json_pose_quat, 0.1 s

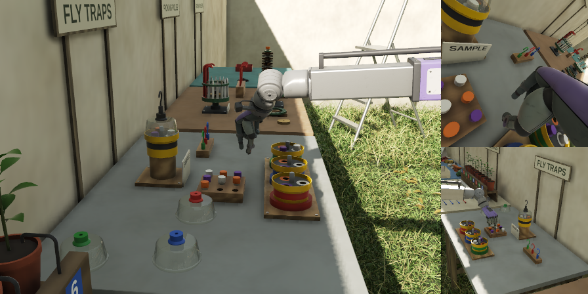R 799 -215 112, 0 0 -100, 45 -89 0, 14, tips 15 24 121, 15 70 123, 6 36 87, -8 32 79, -18 32 70. Base. Camera 821 1067 521, 4 -95 -30, -100 -4 0
{"arm": {"position": [0.799, -0.215, 0.112], "rotation": [0.002, 0.973, 0.229, -0.003], "gripper": 0.014, "thumb": [0.015, 0.024, 0.121], "index": [0.015, 0.070, 0.123], "middle": [0.006, 0.036, 0.087], "ring": [-0.008, 0.032, 0.079], "little": [-0.018, 0.032, 0.070]}, "base": [0.000, 0.000, 0.000]}

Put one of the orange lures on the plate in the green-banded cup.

{"arm": {"position": [0.841, -0.187, 0.093], "rotation": [0.002, 0.952, 0.307, 0.002], "thumb": [0.015, 0.024, 0.122], "index": [0.014, 0.071, 0.123], "middle": [0.007, 0.036, 0.087], "ring": [-0.009, 0.031, 0.077], "little": [-0.018, 0.032, 0.071]}}
